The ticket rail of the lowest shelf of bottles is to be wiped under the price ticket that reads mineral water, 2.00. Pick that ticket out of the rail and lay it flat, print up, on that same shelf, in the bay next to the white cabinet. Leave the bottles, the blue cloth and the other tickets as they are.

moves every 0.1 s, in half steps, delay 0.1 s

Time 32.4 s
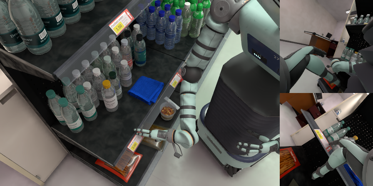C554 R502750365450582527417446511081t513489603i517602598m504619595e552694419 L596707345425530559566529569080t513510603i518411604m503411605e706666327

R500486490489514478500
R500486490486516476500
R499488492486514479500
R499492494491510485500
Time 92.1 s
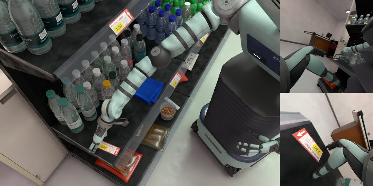C554 R446738354475596509453497412081t513490603i518588605m503589606e515661413 L596707345425530559566529569080t513510603i518411604m503411605e706666327

hold
hold
hold
R505492504
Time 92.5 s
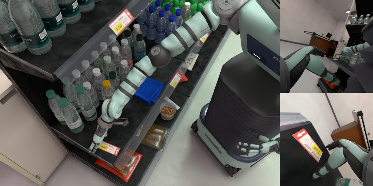C554 R446738354475596509453497412081t513490603i518588605m503589606e515661413 L596707345425530559566529569080t513510603i518411604m503411605e706666327

hold
hold
hold
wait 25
R510484498502500504500e488484508
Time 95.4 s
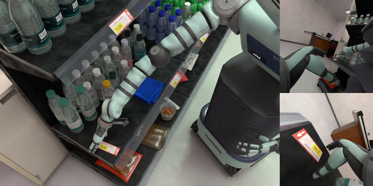C554 R446738354475596509453497412081t513490603i518588605m503589606e514660414 L596707345425530559566529569080t513510603i518411604m503411605e706666327

R521476496505500507500e473470527
R541470497508500509500e468464543
R556462494507500513500e472470547
R563454489507500513500e483480540
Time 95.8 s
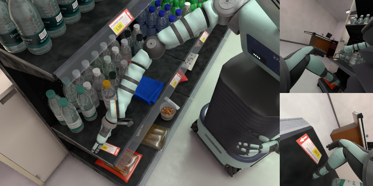C554 R451733353469594514454498411081t513490603i518588605m503589606e509655420 L596707345425530559566529569080t513510603i518411604m503411605e706666327

R564454485505500509500
R568458483504500508500
R569462484504500508500
R568466486505500507500
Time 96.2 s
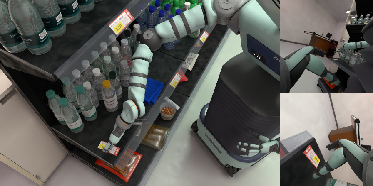C554 R465724349462591517454497411081t513490603i518588605m503589606e506652428 L596707345425530559566529569080t513510603i518411604m503411605e706666327

R564470485505500507500
R548478488503500505500
R531486494
R514492498502500501500
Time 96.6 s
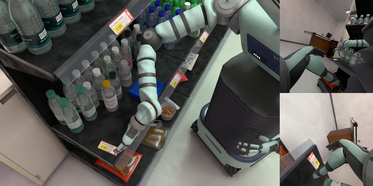C554 R477719346457588520454498411081t513490603i518588605m503589606e506652428 L596707345425530559566529569080t513510603i518411604m503411605e706666327

R504496501
hold
hold
hold
